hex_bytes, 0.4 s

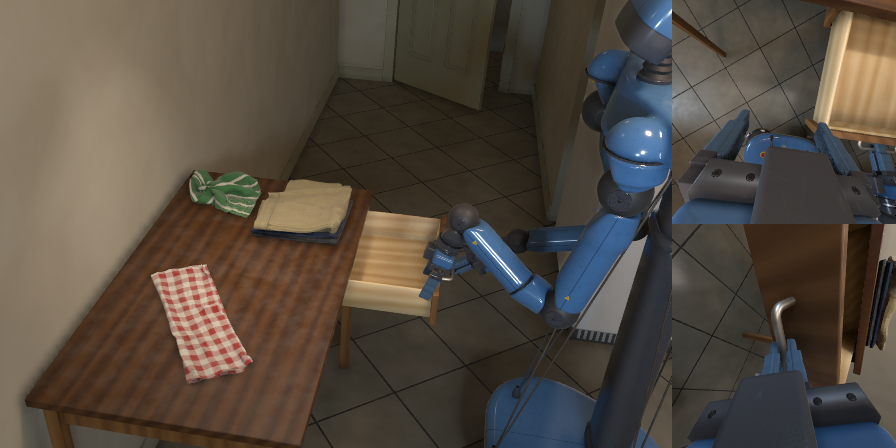R 397 1327 1833, -80 58 14, -57 -81 10, 11. L 274 1164 1544, -30 95 7, 20 0 98, 94. Base. Camera 2041, 1 54 84, 100 -3 0

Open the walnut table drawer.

8017AA79F800800800FEE800800800800800800008800800800
